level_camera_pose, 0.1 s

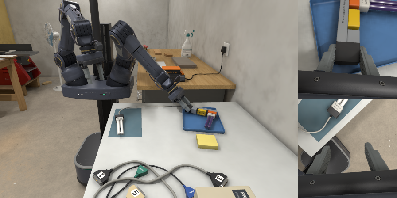R -243 264 819, 17 98 -8, -57 3 -82, 60. L 222 450 903, 67 66 -34, -45 0 -89, 39. Camera 479, 0 40 91, 100 -1 0
R439566455517598492443503418060 L555612476567566466455500411039

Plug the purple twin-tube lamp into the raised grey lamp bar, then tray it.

L555614476567566466455500411000
